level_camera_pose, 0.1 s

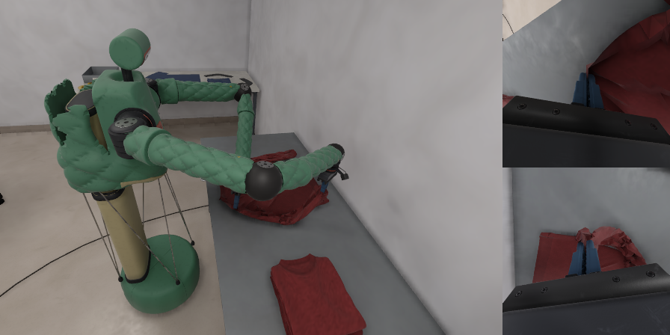R 397 787 940, 0 100 1, -66 1 -75, 3. L -30 968 985, -11 88 -46, 25 47 85, 2. Base. Camera 1814, 3 58 81, 100 -5 0
R599697485500600501434501425003 L492742496489588454525547585002 B500500500

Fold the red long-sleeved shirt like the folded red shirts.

R597690485500600501442500418003 L491741495492594467527534590002
